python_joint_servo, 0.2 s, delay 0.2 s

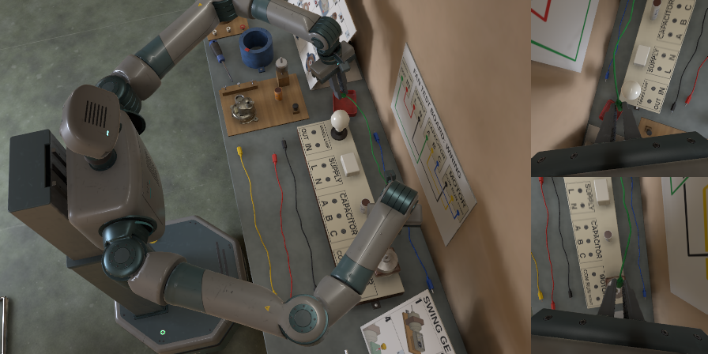R joints 93 35 -84 79 91 -92 -31, 725 -236 209, 7 7 -100, 96 -27 5, 14. L joints 96 40 -89 88 90 -83 -17, 719 234 212, 19 -9 -98, -90 -42 -14, 14. Torso joints 663. Base. Camera 405 -684 1555, 2 45 -89, 98 -20 -8
right.servo_j([1.627, 0.617, -1.469, 1.374, 1.591, -1.608, -0.539])
right.gripper.move(0.014)
left.servo_j([1.680, 0.695, -1.557, 1.542, 1.566, -1.454, -0.292])
left.gripper.move(0.014)
torso.move(0.663)
base.move(0.000, 0.000, 0.000)

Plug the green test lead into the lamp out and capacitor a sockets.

right.servo_j([1.569, 0.757, -1.388, 1.584, 1.646, -1.425, -0.241])
right.gripper.move(0.000)
left.servo_j([1.640, 0.854, -1.507, 1.761, 1.540, -1.264, 0.038])
left.gripper.move(0.000)
torso.move(0.664)
